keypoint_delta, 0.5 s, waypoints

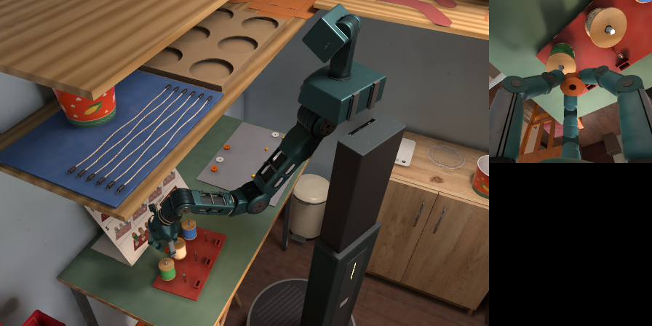R -250 1192 913, 1 100 1, 100 -1 2, 24, tips 0 -18 152, 19 11 152, -19 11 153. Base. Camera 2223, 1 66 75, 100 -1 0

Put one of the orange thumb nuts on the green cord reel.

R487505486513500495483500499t499511495i486495494m516489492 B500500500
